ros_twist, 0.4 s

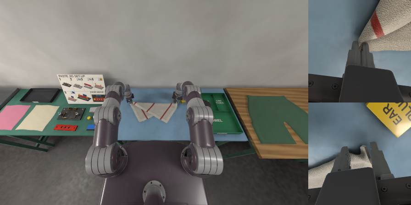R 598 -217 37, 4 0 -100, -26 -97 -1, 38. L 597 233 31, 7 0 -100, -97 -25 -7, 5. Base. Head 0 56. Camera 17 0 876, 56 0 -83, 0 -100 0

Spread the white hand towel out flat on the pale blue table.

right_twist: {linear: {x: -0.079, y: 0.029, z: 0.092}, angular: {x: -0.01, y: 0.01, z: 0.40}}
right_gripper: {position: 0.038}
left_twist: {linear: {x: -0.001, y: 0.000, z: 0.001}, angular: {x: 0.00, y: 0.00, z: 0.00}}
left_gripper: {position: 0.007}
cmd_vel: {linear: {x: 0.000, y: 0.000}, angular: {z: 0.000}}
head: {pan: 0.00, tilt: 0.00}
